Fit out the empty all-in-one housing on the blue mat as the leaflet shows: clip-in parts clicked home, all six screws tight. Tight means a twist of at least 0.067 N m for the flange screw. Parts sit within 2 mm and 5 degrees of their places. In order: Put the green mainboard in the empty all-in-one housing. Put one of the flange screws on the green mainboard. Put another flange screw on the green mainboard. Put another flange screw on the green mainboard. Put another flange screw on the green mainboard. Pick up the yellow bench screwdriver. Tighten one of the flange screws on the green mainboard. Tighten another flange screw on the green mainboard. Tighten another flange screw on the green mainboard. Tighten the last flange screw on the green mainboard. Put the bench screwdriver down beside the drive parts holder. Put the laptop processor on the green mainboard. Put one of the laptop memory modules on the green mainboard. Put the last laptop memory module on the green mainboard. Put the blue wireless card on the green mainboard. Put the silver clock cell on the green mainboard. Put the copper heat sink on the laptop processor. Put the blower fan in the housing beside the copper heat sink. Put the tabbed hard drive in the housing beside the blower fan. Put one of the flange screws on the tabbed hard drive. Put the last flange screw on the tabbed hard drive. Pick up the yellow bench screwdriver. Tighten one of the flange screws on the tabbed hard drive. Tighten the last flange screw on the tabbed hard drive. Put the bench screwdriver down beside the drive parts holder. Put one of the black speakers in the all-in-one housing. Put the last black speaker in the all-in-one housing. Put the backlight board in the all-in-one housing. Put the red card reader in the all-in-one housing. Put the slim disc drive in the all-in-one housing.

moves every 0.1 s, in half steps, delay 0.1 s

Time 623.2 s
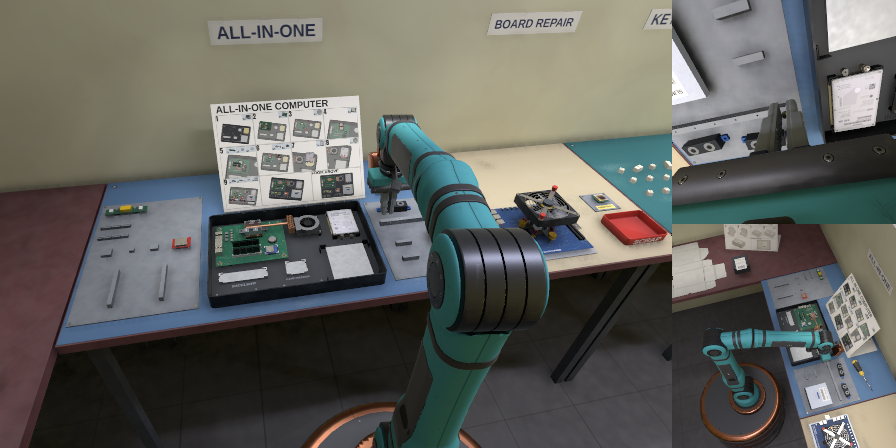C541 R536678471501600500402501479008

R398528462
R430544473
R459554483
R483552492
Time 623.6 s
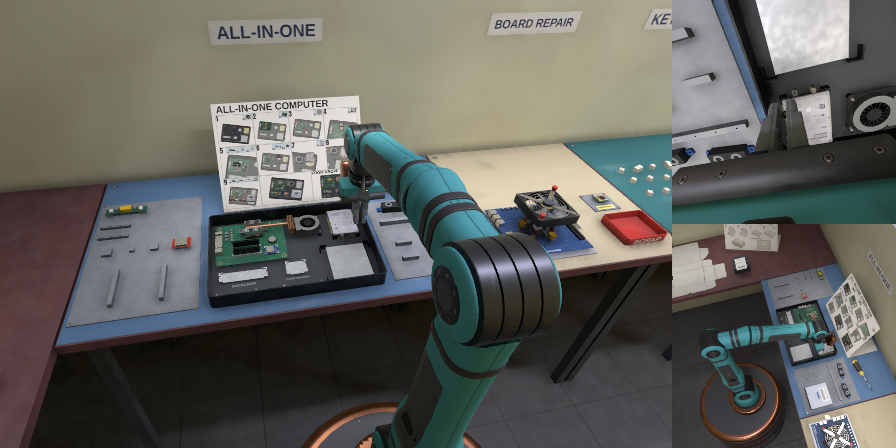C541 R518682464501600500402501479008

R495542497
R498524498
hold
R500502498
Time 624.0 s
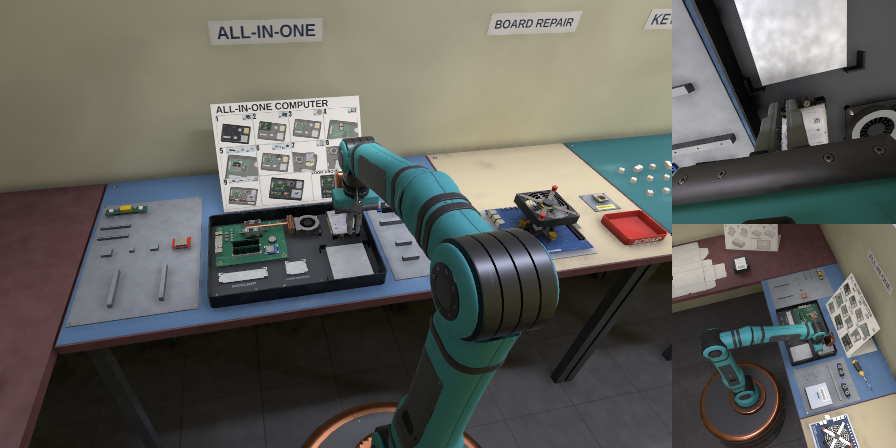C541 R516689464500600500402500479008

hold
hold
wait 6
R500500498497500483500
R500504500495500468500
